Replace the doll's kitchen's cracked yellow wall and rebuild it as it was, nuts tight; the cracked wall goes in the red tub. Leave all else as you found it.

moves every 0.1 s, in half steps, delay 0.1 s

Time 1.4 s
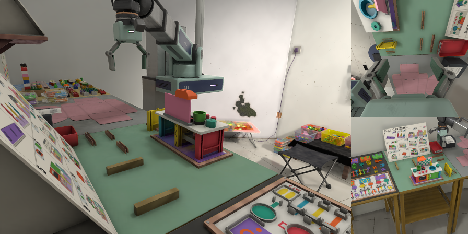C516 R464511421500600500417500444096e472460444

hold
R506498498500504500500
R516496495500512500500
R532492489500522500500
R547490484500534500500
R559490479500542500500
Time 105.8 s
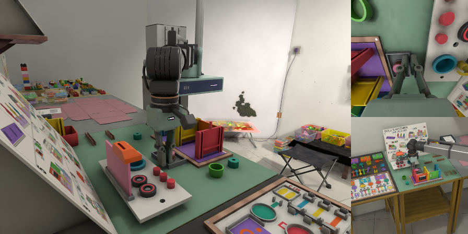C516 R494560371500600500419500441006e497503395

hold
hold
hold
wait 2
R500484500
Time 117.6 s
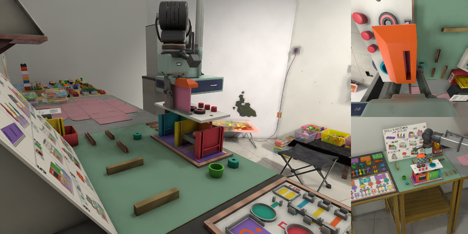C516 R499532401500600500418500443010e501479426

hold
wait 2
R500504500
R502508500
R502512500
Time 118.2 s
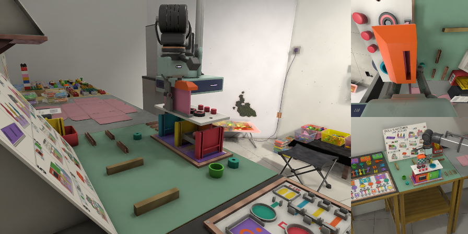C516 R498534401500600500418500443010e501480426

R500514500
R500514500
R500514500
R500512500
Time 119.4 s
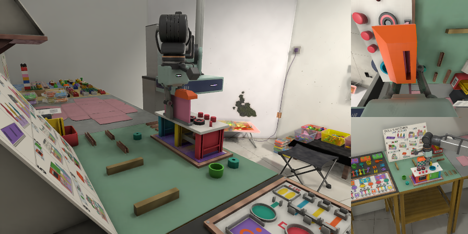C516 R499539401500600500418500443010e501485426

hold
hold
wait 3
R500484500
R500464500
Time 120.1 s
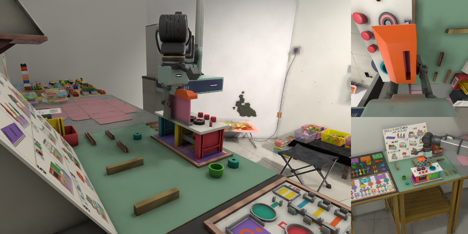C516 R499539401500600500418500443025e501485426

R500432500
R498408502
R488396509500498500500
R473404519500494500513
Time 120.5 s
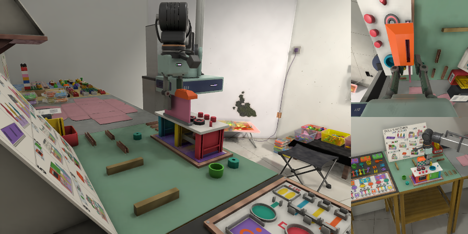C516 R499530401500600500418500443025e501477426

R444436537500486500500
R418474552502478500500
R401508563502472500500
R401532561500470500500
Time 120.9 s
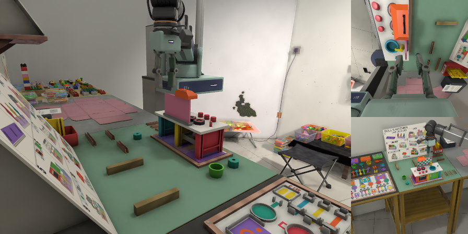C516 R491518406500600500422500438038e495466430

R412560550500472500500
R428584535500474500500
R445604519500476500500
R458616508500478500500
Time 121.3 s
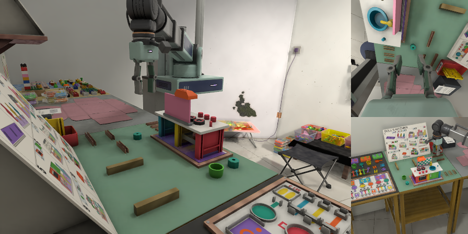C516 R476526415500600500433500425038e482473439

R474616503500484502500
R484608501500488502500
R492586500
R496562500
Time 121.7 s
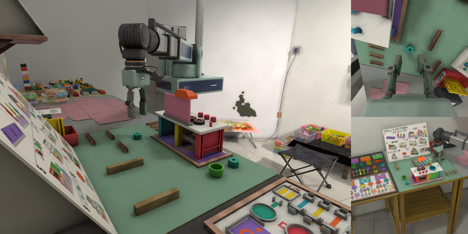C516 R470545416500600500442500419038e477490440

R498534500
hold
hold
hold
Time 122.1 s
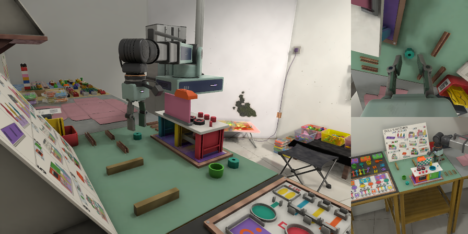C516 R469553416500600500443500418038e477496440

R502500500
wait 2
R500514500
R500526500500502500500
R500534500
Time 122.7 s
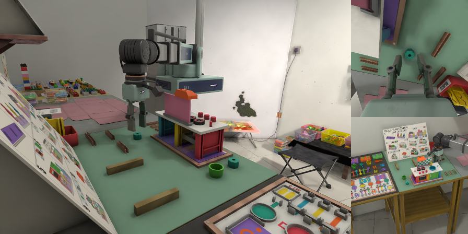C516 R470554416500600500443500418038e477497440

R500534500
R500524500
hold
hold
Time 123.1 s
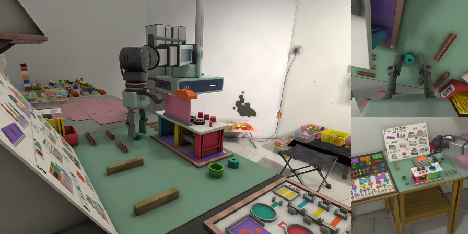C516 R470559416500600500442500418038e477501440

R500500500500500500480
hold
hold
hold
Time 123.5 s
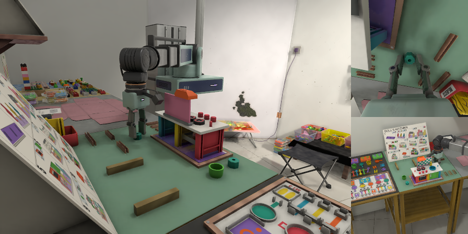C516 R470560416500600500442500418031e477502440

hold
hold
R500500500500500500493
R500500500500500500504
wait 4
R500482500
R500460500500498500500
R500434500500488500500
R500418500500478500500
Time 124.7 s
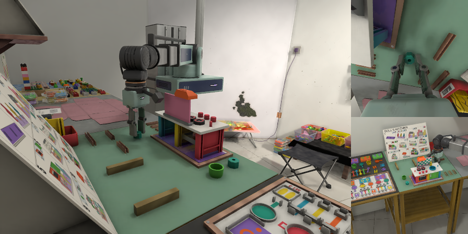C516 R470558416500600500442500418024e477500440

R500414500500466500500
R500414500500458500500
R502422500500452500500
R506428502500450500500
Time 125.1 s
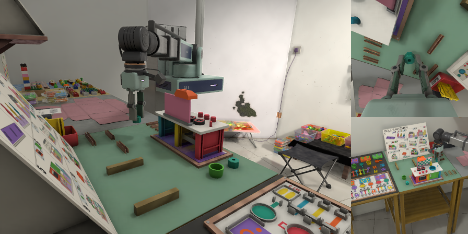C516 R470545416500600500454500411024e477488440

R516440505500450500500
R526450507500452500500
R537464510502452500500
R545474510502452500500
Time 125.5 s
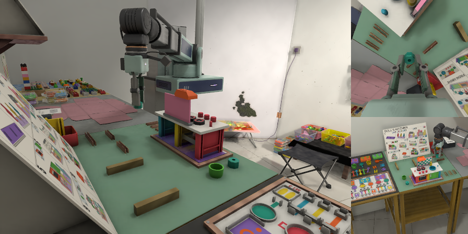C516 R472532417500600500484500401024e479479441

R553486514500450500500
R561494515500450500500
R565498517500450498500
R565500517500452498500
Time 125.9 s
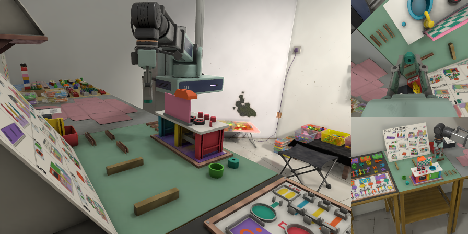C516 R480529419500600500513500401024e486476443

R565500515500452498500
R565502515500454500500
R557506513500458500500
R545512512500466500500
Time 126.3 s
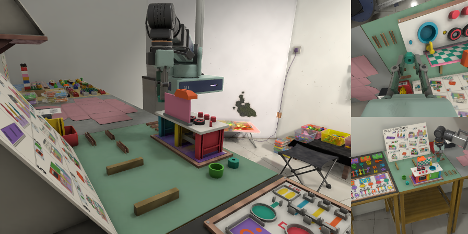C516 R490529421500600500537500407024e495476446

R526520507
R514524503500490500500
R506520500
R502512500
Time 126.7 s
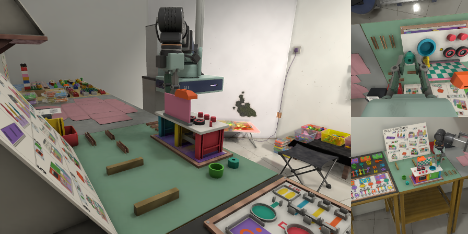C516 R497532423500600500553500415024e500478447

hold
hold
hold
R500504500
R500508500
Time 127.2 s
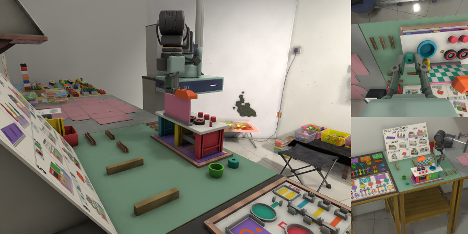C516 R497533423500600500554500416024e500480447

R500510500
R500510500
hold
hold
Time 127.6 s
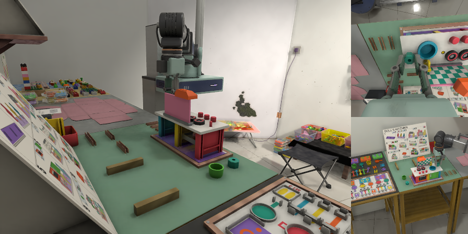C516 R497535423500600500554500416024e500481447

hold
R500502500500544500500
R500502500500586500500
R500502500500620500500
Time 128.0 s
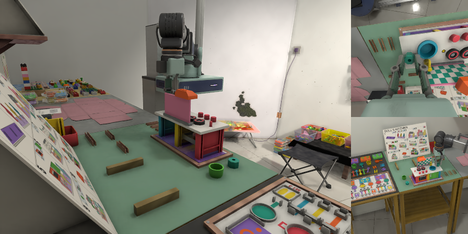C516 R497535423500600500544500410024e500481447

R500502500500630500500
R500502500500634500500
R500502500500634500500
R500502500500636500500
